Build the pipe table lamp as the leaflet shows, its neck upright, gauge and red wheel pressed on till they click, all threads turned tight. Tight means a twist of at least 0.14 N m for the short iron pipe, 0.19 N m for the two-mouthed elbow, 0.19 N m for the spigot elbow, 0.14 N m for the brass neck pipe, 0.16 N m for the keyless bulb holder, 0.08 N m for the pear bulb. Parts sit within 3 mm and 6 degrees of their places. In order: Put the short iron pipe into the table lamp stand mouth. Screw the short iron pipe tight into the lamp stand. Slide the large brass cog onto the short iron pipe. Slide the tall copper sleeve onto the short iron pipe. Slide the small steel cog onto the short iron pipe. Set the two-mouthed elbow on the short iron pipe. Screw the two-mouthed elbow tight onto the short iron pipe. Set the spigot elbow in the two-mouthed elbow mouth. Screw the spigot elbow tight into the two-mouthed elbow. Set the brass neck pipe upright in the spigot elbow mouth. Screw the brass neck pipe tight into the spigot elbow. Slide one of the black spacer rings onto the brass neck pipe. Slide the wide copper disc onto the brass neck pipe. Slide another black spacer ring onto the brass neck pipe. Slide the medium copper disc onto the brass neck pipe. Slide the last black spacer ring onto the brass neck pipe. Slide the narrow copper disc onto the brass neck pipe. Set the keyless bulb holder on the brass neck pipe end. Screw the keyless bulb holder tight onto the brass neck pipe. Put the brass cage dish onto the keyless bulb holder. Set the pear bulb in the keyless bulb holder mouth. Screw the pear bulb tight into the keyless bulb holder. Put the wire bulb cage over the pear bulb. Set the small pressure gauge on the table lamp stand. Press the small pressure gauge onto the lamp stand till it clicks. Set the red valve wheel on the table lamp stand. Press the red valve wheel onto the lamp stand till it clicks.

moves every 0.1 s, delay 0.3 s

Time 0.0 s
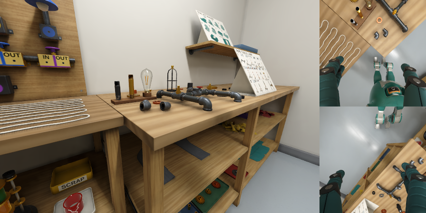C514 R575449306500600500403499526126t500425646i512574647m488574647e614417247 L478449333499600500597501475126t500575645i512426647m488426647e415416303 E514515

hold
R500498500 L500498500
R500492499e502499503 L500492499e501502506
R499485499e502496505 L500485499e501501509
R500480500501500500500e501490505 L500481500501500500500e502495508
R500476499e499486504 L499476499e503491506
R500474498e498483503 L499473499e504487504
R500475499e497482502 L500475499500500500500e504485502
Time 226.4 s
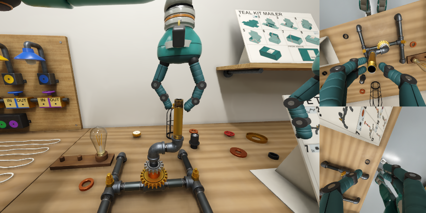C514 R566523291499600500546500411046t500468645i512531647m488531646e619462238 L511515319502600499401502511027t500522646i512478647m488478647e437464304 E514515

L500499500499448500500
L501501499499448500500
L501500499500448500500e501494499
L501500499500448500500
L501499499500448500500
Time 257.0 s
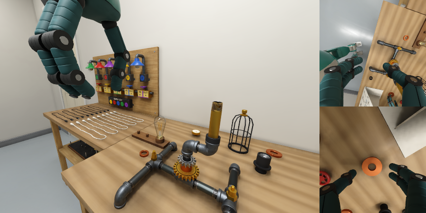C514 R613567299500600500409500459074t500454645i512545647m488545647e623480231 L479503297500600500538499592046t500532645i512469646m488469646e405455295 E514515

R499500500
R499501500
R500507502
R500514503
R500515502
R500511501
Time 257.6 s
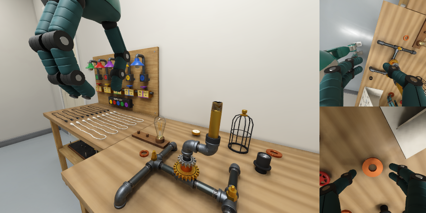C514 R613567299500600500409500458074t500454645i512545647m488545647e623481231 L479503297500600500538500593046t500532645i512469646m488469646e405455295 E514515

R500509500
R500508500
R500505500
hold
hold
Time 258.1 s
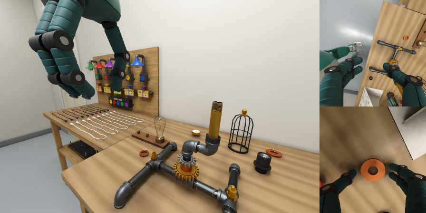C514 R613574300500600500409500458074t500454645i512545647m488545647e622485233 L479503297500600500538500592046t500532645i512469646m488469646e405455295 E514515

R500499500
R500496500
R500496500t500505500i500495500m500495500
hold
Rt500505500i500495500m500495500
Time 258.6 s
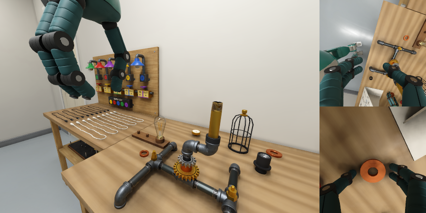C514 R613574300500600500409500458075t500454645i512545647m488545647e622485233 L479503297500600500538500593046t500532645i512469646m488469646e405455295 E514515

Rt500505500i500495500m500495500
Rt500505500i500495500m500495500
Rt500505500i500495500m500495500
Rt500505500i500495500m500495500
Rt500505500i500495500m500495500
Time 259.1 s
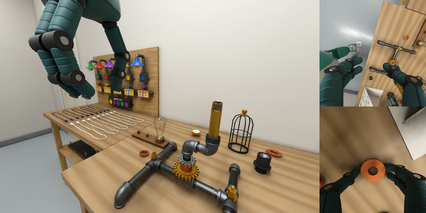C514 R613574300500600500409500458062t500460645i512539647m488539647e622484233 L479503297500600500538500592046t500532645i512469646m488469646e405455295 E514515

Rt500505500i500495500m500495500
Rt500499500i500495500m500495500
Rt500501500i500499500m500499500
Rt500506499i500497499m500496499
Rt500507499m500497500
Rt500507499i500496499m500496499
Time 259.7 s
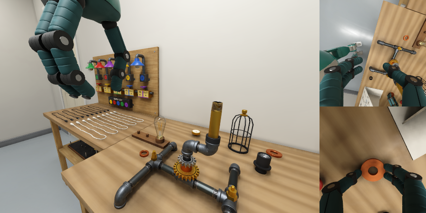C514 R613573300500600500409500458049t500465646i512532647m488532647e622484233 L479503297500600500538500593046t500532645i512469646m488469646e405455295 E514515

Rt500506499i500496499m500495499
Rt500505499i500495500m500494499
Rt500505499i500494500m500494499
Rt500506499m500494499
Rt500507499i500493499m500493499
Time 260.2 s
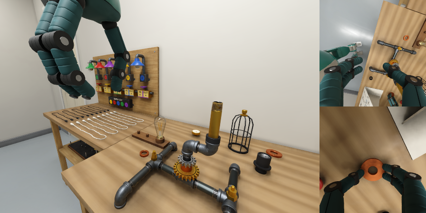C514 R613573300500600500409500458039t500472644i512529646m488529646e622484233 L479503297500600500538500592046t500532645i512469646m488469646e405455295 E514515

Rt500508498
Rt500509498i500492499m500492499
R501499500i500491498m500491498
R501493500t500510497
R499482501500501500500t500512497i500490498m500490498
R496469502500503500500
R488460503500505500500t500514496i500489497m500489497
R478455506499508500500
R468456509499510500500
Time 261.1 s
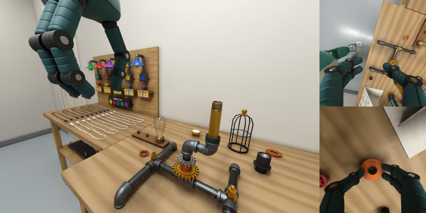C514 R612568300500600500409500459038t500472645i512528646m488528646e622482232 L479503297500600500538500592046t500532645i512469646m488469646e405455295 E514515

R461459511499511500500
R458462512499512500500
R457464512499512500500
R457464512500513499500
R457464512500514499500e481482522
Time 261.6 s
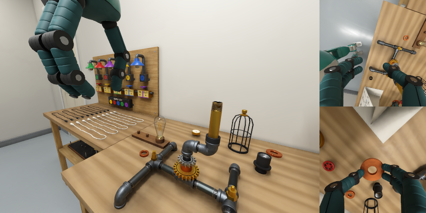C514 R597545305500600499403500476038t500472645i512528646m488528646e621472235 L479503297500600500538500592046t500532645i512469646m488469646e405455295 E514515

R457464512499514500500e478481523
R457464513499514500500
R457464512499514500500
R457464512500513500500
R457464512500513500500
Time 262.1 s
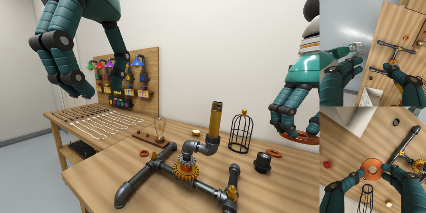C514 R574525312500600498400500501038t500472645i512528646m488528646e612464247 L479503297500600500538500593046t500532645i512469646m488469646e405455295 E514515

R457464512499512500500
R458466512499511500500
R460470512500510499500
R465481510500507499500
R472493508500505500500
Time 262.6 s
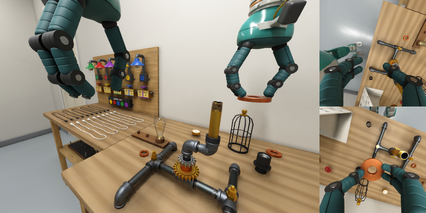C514 R550506318500600497403501525038t500472645i512528646m488528646e595455259 L479503297500600500538500592046t500532645i512469646m488469646e405455295 E514515

R481506505500504500500
R490514503500503500500
R496514502
hold
R500501500501500500500
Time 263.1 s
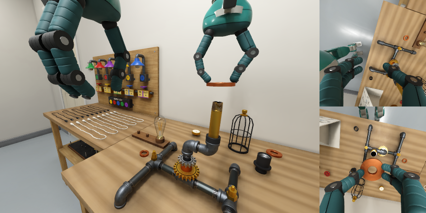C514 R535501323501600496407502536038t500472645i512528646m488528646e580451266 L479503297500600500538500592046t500532645i512469646m488469646e405455295 E514515

R500499499
hold
hold
R497503492501500501500
R495506483502500501500
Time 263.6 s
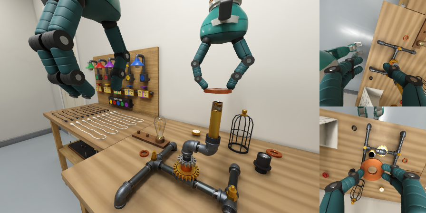C514 R534504323501600497407502537038t500472645i512528646m488528646e580452266 L479503297500600500538499592046t500532645i512469646m488469646e405455295 E514515

R494507480502500501500
R494506482502500501500
R497504489
hold
R500499500
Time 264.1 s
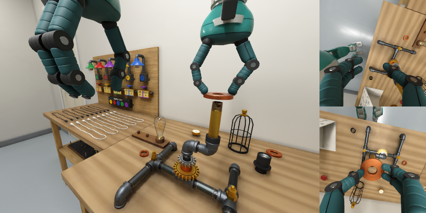C514 R532507317499600499407499537038t500472645i512528646m488528646e584452264 L479503297500600500538500592046t500532645i512469646m488469646e405455295 E514515

hold
hold
hold
R500502501
R500504501501500499500
R500504501
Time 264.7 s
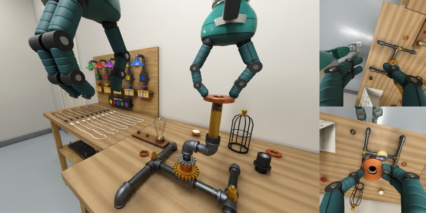C514 R532507315499600500407499537038t500472645i512528646m488528646e586453264 L479503297500600500538500593046t500532645i512469646m488469646e405455295 E514515

R500504500
hold
hold
R501502499502500499500
R502501498505500499500
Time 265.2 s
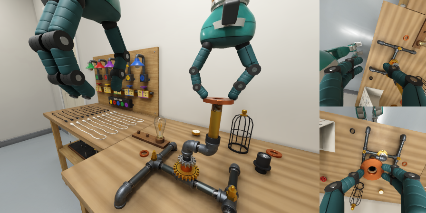C514 R532508315500600501407499537039t500472645i512528646m488528646e586453264 L479503297500600500538500592046t500532645i512469646m488469646e405455295 E514515

R501501497
R500501497
R499501499
R498499500
R498499500
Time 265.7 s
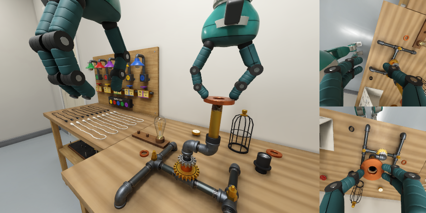C514 R532508314500600505407498537039t500472645i512528646m488528646e588452263 L479503297500600500538500592046t500532645i512469646m488469646e405455295 E514515

R499499501
R499500502
R500500503
R501500503
R501499502
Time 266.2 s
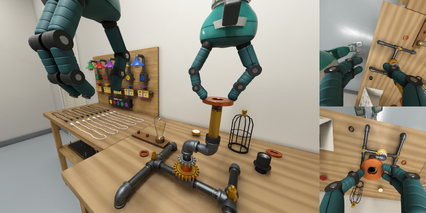C514 R531509315500600505407498537039t500472645i512528646m488528646e587452263 L479503297500600500538499592046t500532645i512469646m488469646e405455295 E514515

R502499502
R502500502501500500500
R502500501
R502500499
R501499498
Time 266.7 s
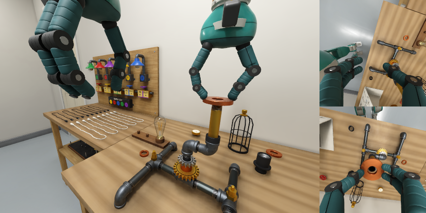C514 R532509315500600505407499537039t500472645i512528646m488528646e587453263 L479503297500600500538500593046t500532645i512469646m488469646e405455295 E514515

R500499498
R499499499
R498500500
R498501500
R500502500
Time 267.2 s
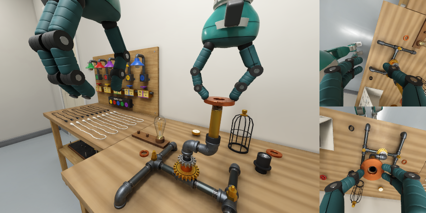C514 R532509315500600506407498537039t500472645i512528646m488528646e588452263 L479503297500600500538500592046t500532645i512469646m488469646e405455295 E514515

R500502500
hold
hold
hold
R500509500
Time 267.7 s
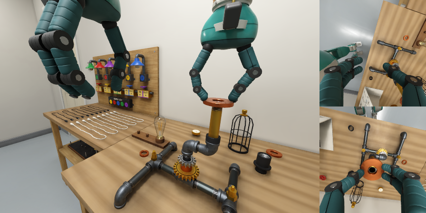C514 R531509315500600506407498537039t500472645i512528646m488528646e588453263 L479503297500600500538500592046t500532645i512469646m488469646e405455295 E514515

R500520500499500500500
R500528499
R500529499
R499526499500500501500
R499522500
R500515500
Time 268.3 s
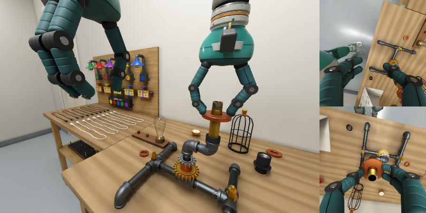C514 R531518315500600505407499537039t500472645i512528646m488528646e588457264 L479503297500600500538500593046t500532645i512469646m488469646e405455295 E514515

R500510500499500500500m500489497
R500505500t500509497i500493498m500493498
Rt500499499i500501500m500501499
Rt500492500i500507501m500507500
Rt500491501i500508501m500508501
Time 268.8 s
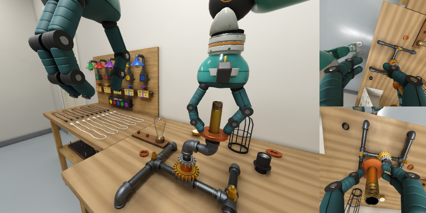C514 R531528314500600504407498537039t500472645i512528646m488528646e588462265 L479503297500600500538500592046t500532645i512469646m488469646e405455295 E514515

Ri500508501m500507501
Ri500503500m500503500
Rt500499500
hold
hold
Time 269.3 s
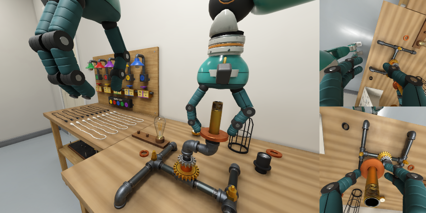C514 R531528314500600504407498537055t500463646i512536647m488535647e588463265 L479503297500600500538500593046t500532645i512469646m488469646e405455295 E514515

R500488500
R500476500
R500464500
R500457500
R502455499
R506458498500499500500t500504500i500496500m500496500
R516468496t500503500i500498500m500498500
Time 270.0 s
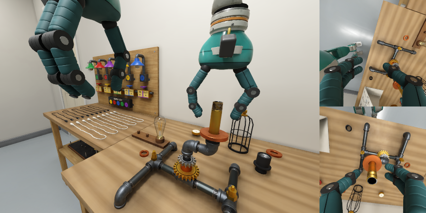C514 R531516314500600504407498537055t500463646i512535647m488535646e588458264 L479503297500600500538500592046t500532645i512469646m488469646e405455295 E514515

R528479493500499500500t500509498i500494499m500494499
R541492489499498500500t500502500i500498500m500499500
R550502487499498500500t500508498i500494499m500494499
R553511487500498500500t500498501i500500501m500500501
R552516486500497500500
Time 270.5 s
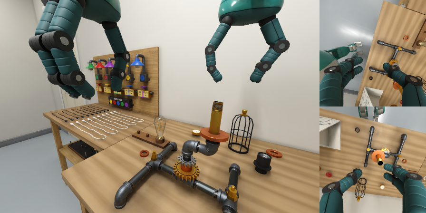C514 R540499312499600504406498535045t500469645i512532646m488532646e592449259 L479503297500600500538500592046t500532645i512469646m488469646e405455295 E514515

R551519485499497499500
R550521485499497499500
R549523485499497500500
R548524484499497500500e523507469
R548526483499496500500
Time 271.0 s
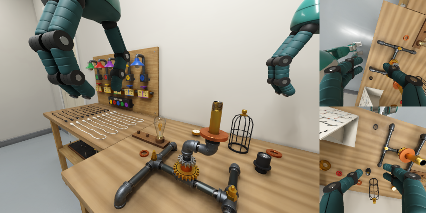C514 R569506304500600503405499531046t500468646i512531647m488531647e611453244 L479503297500600500538500592046t500532645i512469646m488469646e405455295 E514515

R547526483500496499500
R546527483500496499500
R545527483499497500500
R546529483499497500500
R545529483500497500500
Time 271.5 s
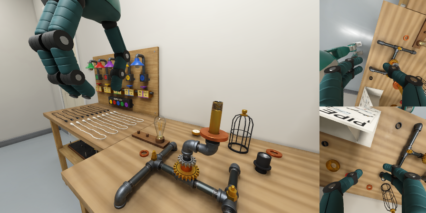C514 R595520295500600503403499524046t500468646i512531647m488531647e624458227 L479503297500600500538500592046t500532645i512469646m488469646e405455295 E514515

R544529482500497500500
R544529481499496500500
R544530480499496499500
R543530480500497499500
R542531478500498500500e503504486
